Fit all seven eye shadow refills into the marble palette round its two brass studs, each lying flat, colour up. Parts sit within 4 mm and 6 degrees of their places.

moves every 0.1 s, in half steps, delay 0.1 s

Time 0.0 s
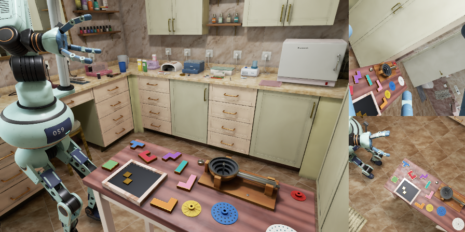C525 R431517433599508510512457410142t500418647i571541647m429541647e347452485

hold
B502502500
B507506500
B513513500
B519520500
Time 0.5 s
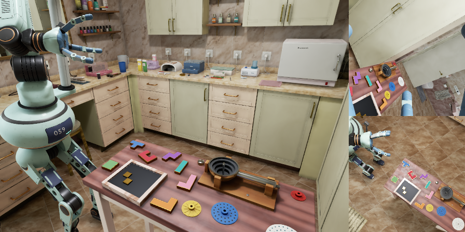C525 R433517434599507510512457410142t500418647i571541647m429541647e348452486

B525525500
B530529500
B533533500
B533534501
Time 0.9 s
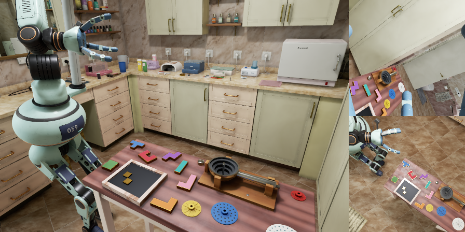C525 R449517440599508510512457410142t500418647i571541647m429541647e362452491

B535535501
B534534500
B532531500
B528528500
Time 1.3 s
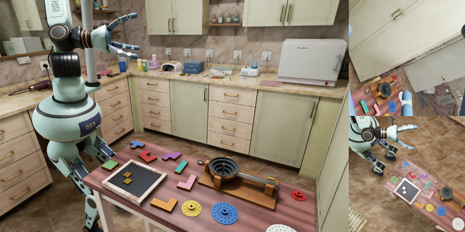C525 R469518448599508510513457410142t500418647i571541647m429541647e381452499

B524524500
B519519500
B514514500
B507507500
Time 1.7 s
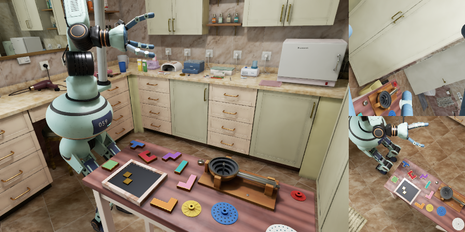C525 R482518453599508510513457410142t500418647i571541647m429541647e396452504

hold
hold
hold
hold
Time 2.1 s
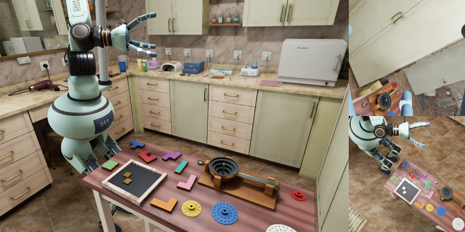C525 R482517453599507510513457410142t500418647i571541647m429541647e398452505

R502502500t500501500i499500500m501500500
R500512496506500502500t500512500i490494500m510494500
R503526490512502505500
R510544475521504512500t500510499i491495499m509495499
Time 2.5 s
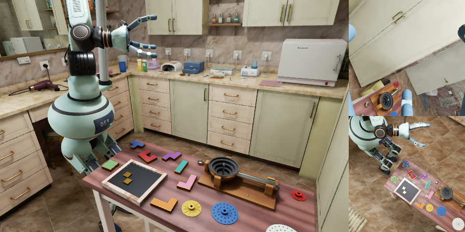C525 R483519453599508510513459410140t500422647i567539647m433539647e398452504

R516558455533506517500t500507499i491495499m509495499
R521564438541510519500t500506500i490495500m510495500
R524566426544514520500t500505500i490494500m510494500
R525562422544516520500t500506500i489494500m511494500
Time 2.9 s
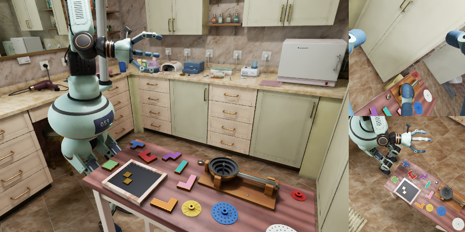C525 R487532442598518508511486402108t500435647i553531647m447531647e405453492

R523560420543518520500t500507500i490494500m510494500
R523560418543520520500t500508500i490494500m510494500
R523560416543522520500t500509500i490494500m510494500
R521558415541524519500t500509500i490494500m510494500
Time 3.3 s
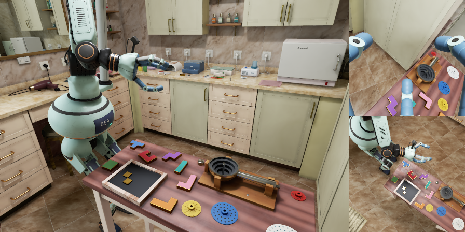C525 R492546424595530503497520402084t500444646i541524647m460524647e412458475

R519558415541528517500t500509500i490494500m510494500
R517558415541530515500t500511500i490494500m510494500
R515560413543532516500t500512500i490494500m510494500
R513562415541534515500t500512500i496497500m504497500
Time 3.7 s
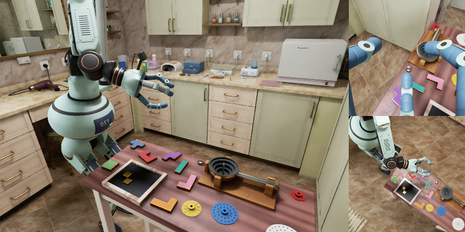C525 R496560405591542496475547415057t500457647i529516647m472516647e418465462

R511562415541536513500t500512500i496498500m504498500
R509564416541538511500t500503500
R505564418539540511500t500506498i487493496m513493496
R503566420537544509500t500505500i499499500m501499500
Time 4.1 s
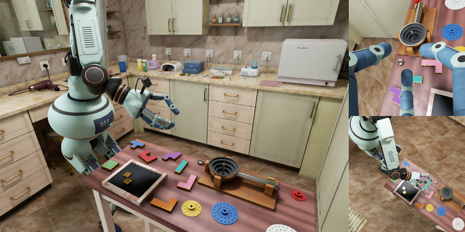C525 R497574387584553488450566444041t500468647i523514647m477514647e424475451

R501566422538546507500t500510497i490494495m510494495
R496568425538546507500t500502501i505503502m495503502
R492570427536548507500i505503502m495503502
R488572433534548505500
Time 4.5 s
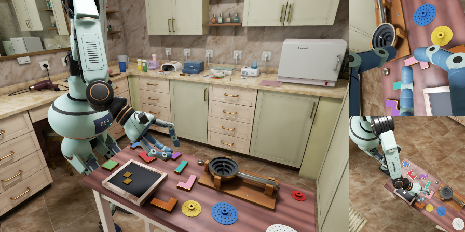C525 R497589370575562479434574484029t500475646i518511645m482511645e428485441

R485574437532548503500
R487572445526544502500
R488570457522538502500
R490552473514524501500
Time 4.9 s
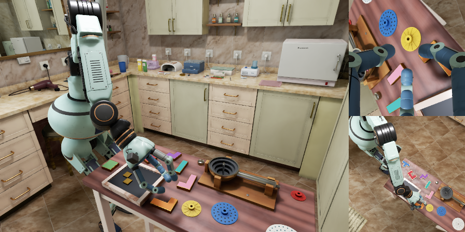C525 R494606357565570470434571523037t500474647i523513647m477513647e431497433

R495532488506510501500
R498516496502504502500
hold
R500498500
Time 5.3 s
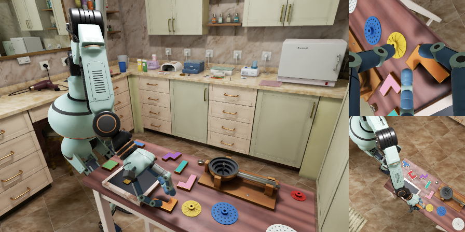C525 R492613354562572469435569532037t500474647i523513647m477513647e432503430

hold
hold
hold
R494512501500502500500
R490524503
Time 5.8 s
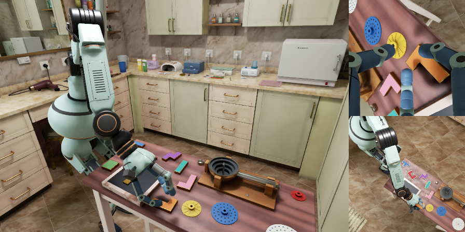C525 R492612354562572468435569532037t500474647i523513647m477513647e432503430

R492530501
R498530500
R500526500
R500516500
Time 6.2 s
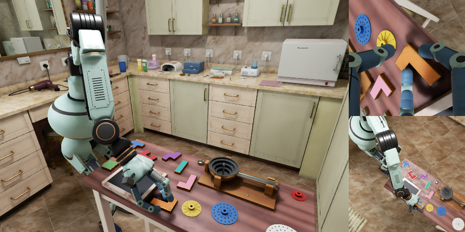C525 R491619355561572468436569533037t500474647i523513647m477513647e432507428

hold
hold
R500500500
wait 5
Rt500507500i494496500m506496500
hold
hold
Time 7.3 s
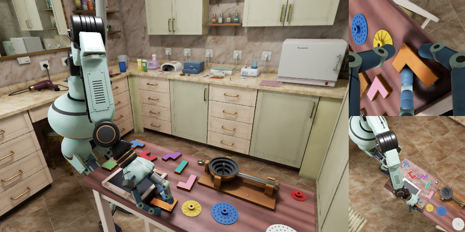C525 R491620355561572468436569533034t500475647i522513647m478513647e432508427

Rt500502500
Ri496499499m504499499
Ri495499498m505499498
Ri494499498m506498498
Ri493499498m507498498
R500500500i492498497m508498497
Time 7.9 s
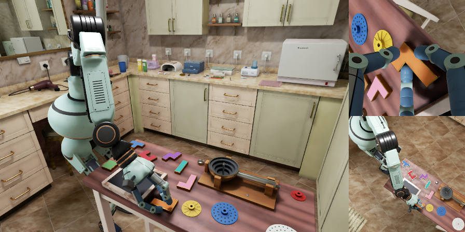C525 R491620355561572468436569533024t500481647i518510647m482510647e433508427

Ri491498497m509498497
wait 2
R500486500
R496470504
R477452514500502500500
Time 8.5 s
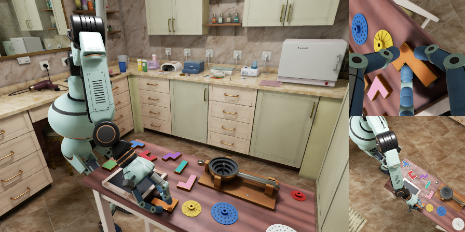C525 R491619355561572468436569533023t500481647i517509647m483509647e432507428

R454442526500504500500
R426452540500506498500
R405472552498506498500
R399498554498506498500
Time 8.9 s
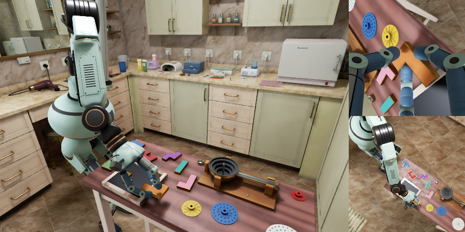C525 R481609360561572466437570534023t500481647i517509647m483509647e427495433

R412520549500506498500
R443530531
R477528512500502500500
R494518503
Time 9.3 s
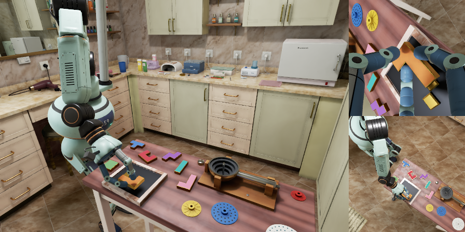C525 R464610369561570463440571536023t500481647i517509647m483510647e421489433

R500506502
hold
R500500500
hold
R498504500500498496500
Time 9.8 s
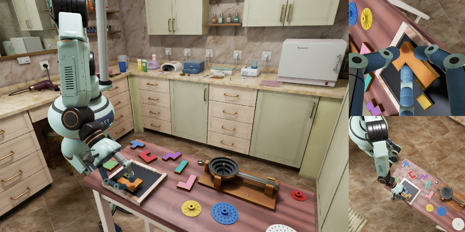C525 R463613370560570463440571536023t500481647i517509647m483510647e421491432

R496508500501498494500
R496510500
R500508500500500498500
R500506500
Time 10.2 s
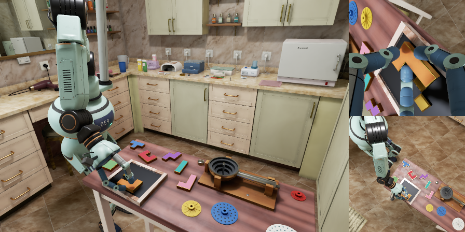C525 R462615370562569463441572536023t500481647i517509647m483510647e420493431

R500506500
R500504500
hold
hold
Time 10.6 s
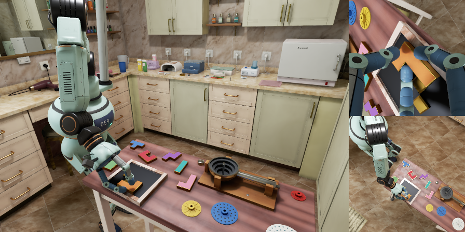C525 R462616370563569463442573536023t500481647i517509647m483510647e421494430

Ri499500500m501500500
Ri499500500m501500500
Rt500499500i501500500m499500500
R500496500t500496500i502501499m498501499
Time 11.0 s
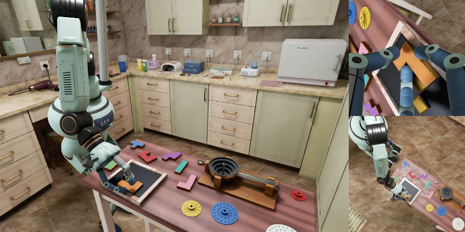C525 R462616370563569463442573536025t500481647i518510648m482510648e421494430

R500484500t500494500i504502499m496502499
R496472506t500494500i505503499m495503499
R475468536500498502500i504503500
R450470568502496502500m498502500
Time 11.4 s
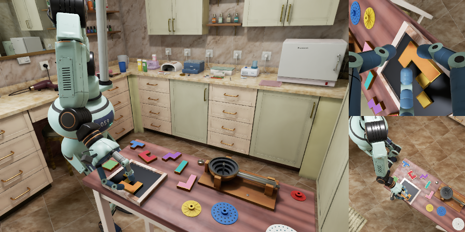C525 R461612371563569463441573536035t500474647i522512646m478512647e420491432

R436482589502496504500i500501500m500501500
R429496600502496504500
R430510598502496504500
R434520591502496504500
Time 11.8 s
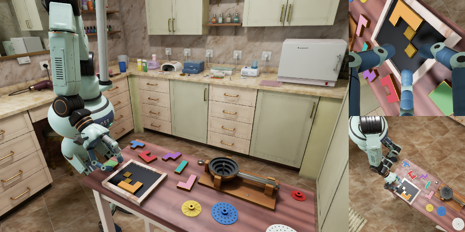C525 R447609391562571465438571535037t500473647i523513646m477513647e415482438

R457526563502496502500
R477526534
R491516513502498502500
R498504504
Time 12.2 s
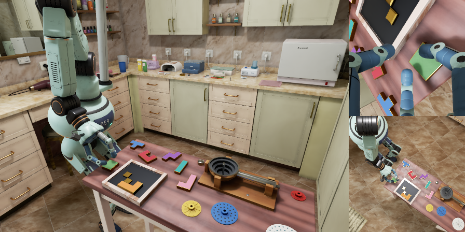C525 R439614403561572467437570534037t500473647i523514646m477514647e411482435

hold
hold
R500502500t500494500i505503500m495503500
R500506500t500487500i512506500m488506500
R500510500i511506500m489506500
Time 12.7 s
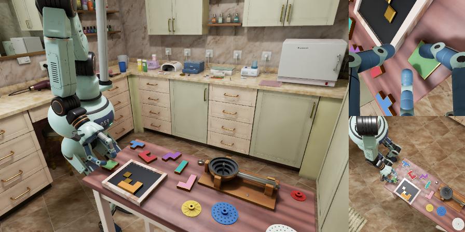C525 R439614403561572468436569534040t500472647i524514646m476514647e411483435

R500512500
R500516500
R500518500
R500514500
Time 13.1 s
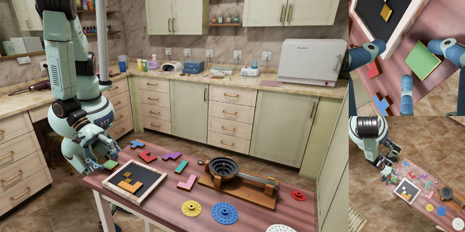C525 R439617403561572468436569534063t500461647i534520647m466520647e411485433

R500510500
hold
hold
hold
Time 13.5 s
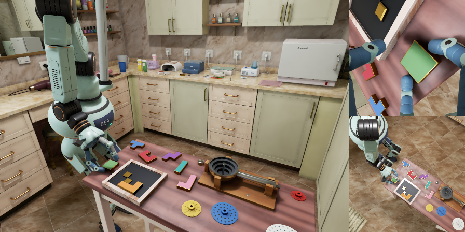C525 R439619403561572468436569534064t500460647i535520647m465520647e411487431

Rt500506500i493496500m505497500
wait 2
Rm502499500
Ri497498500m503499500
Ri496498500m505498500
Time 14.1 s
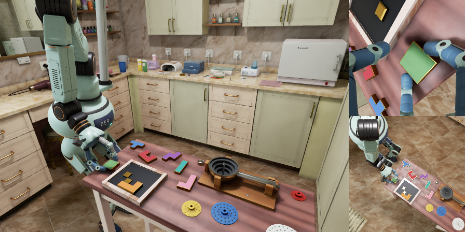C525 R439619403561572468436569534053t500466647i529517647m469518647e411487431

Ri495498499m506498499
Ri494498498m507498498
Ri493499498m507498498
Ri492499497m507498497
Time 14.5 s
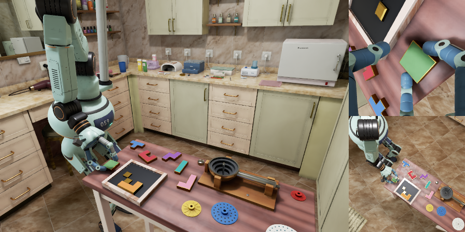C525 R439619403561572468436569534051t500466647i529515647m470517647e411487431

hold
hold
R500486500
R502468494
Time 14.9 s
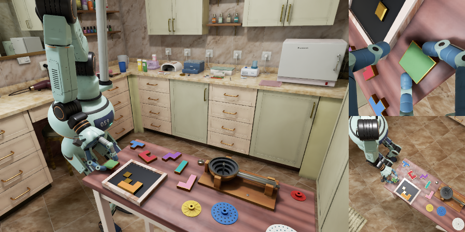C525 R439619403561572468436569534050t500466647i528515646m470516646e411487431

R517456467500504500500
R533452437500508498500
R550466412500510498500
R552488406500510498500
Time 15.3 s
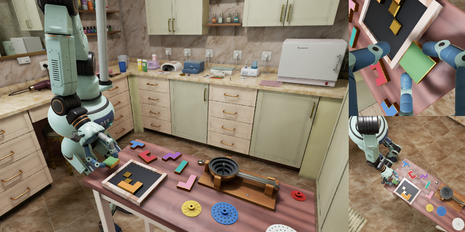C525 R443611396560572466438569536050t500466647i528515646m470516646e412481438

R538506429498508498500
R519516463
R507512487
hold
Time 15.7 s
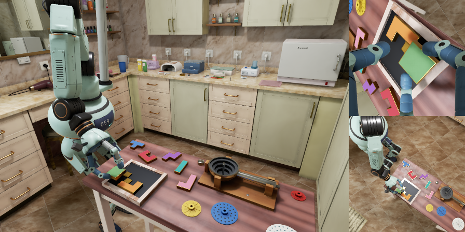C525 R451611381559571463440570539050t500466647i528515646m470516646e416484436

hold
hold
R500502498500502502500
R500506498502502504500
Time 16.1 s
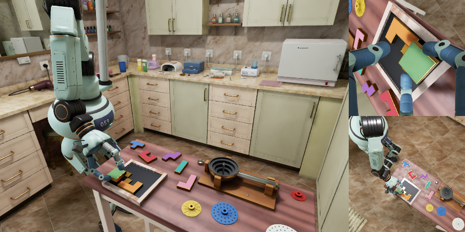C525 R451611381559571462440570539050t500466647i528515646m470516646e416485435

R500508498
R500508500
R498508500
R500506500
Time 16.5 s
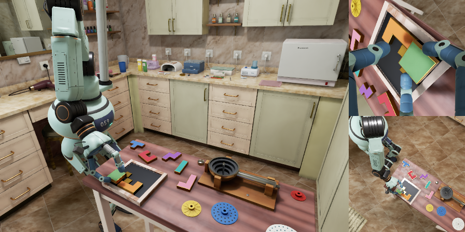C525 R451613380558572462439569540050t500466647i528515646m470516646e417486435

R500506500
R502508500
hold
R500502500
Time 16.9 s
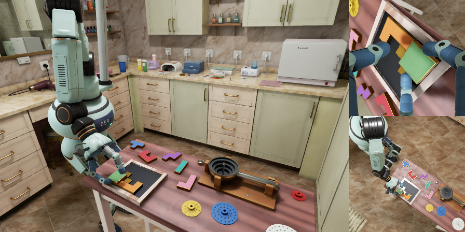C525 R451615380558573462439569540050t500466647i528515646m470516646e417487434

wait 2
R500500500
hold
Ri500501501m500501501
Ri500501500m500500501
Rt500499500i501500500m499500500
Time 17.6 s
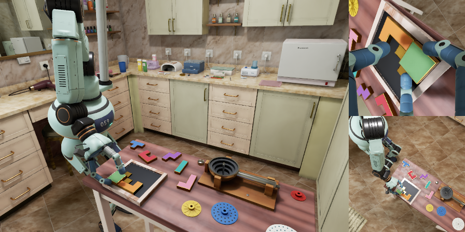C525 R451615380558572462439569540051t500466647i528516646m470516646e417487434

Rt500496500i502501499m498501499
Ri502501499
Rt500497500i502501500
Ri502502500m500501500
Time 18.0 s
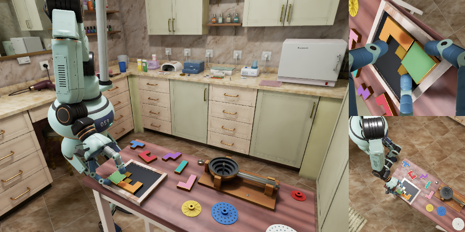C525 R451615380558572462439569540058t500462647i531517646m467518646e417487434

Rt500499500
hold
Ri501501501m500501501
R500498500
R500490500
R500482500
hold
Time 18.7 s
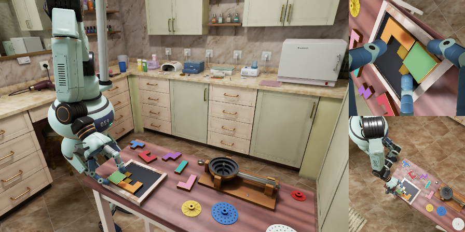C525 R451613380558572462439569540061t500462647i533519647m467519647e417486434

R500496500
hold
hold
R498494502
R494490505
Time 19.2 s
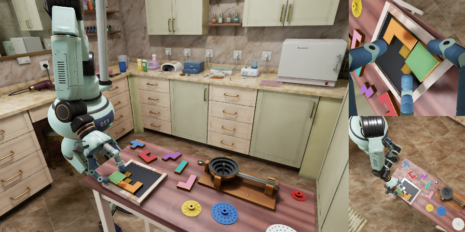C525 R451612380558572462439569540060t500462647i533519647m467519647e417485435

R489492515
R488500527
R493504540
R496506546
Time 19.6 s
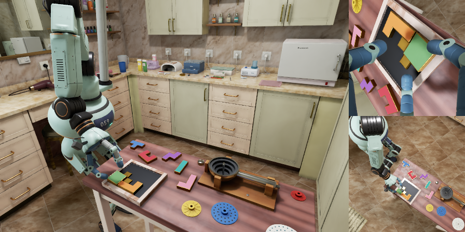C525 R449611384558572462439569540060t500462647i533519647m467519647e416483437

R501510536
R504512522
R505510508
R508504499
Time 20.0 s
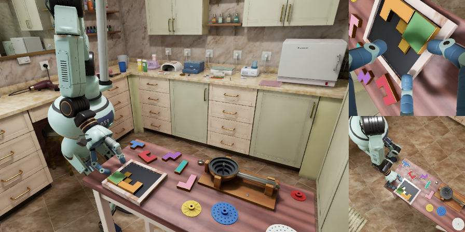C525 R449613391558572462439569540060t500462647i533519647m467519647e417483437

R508502495
R506502497
R504500496
hold
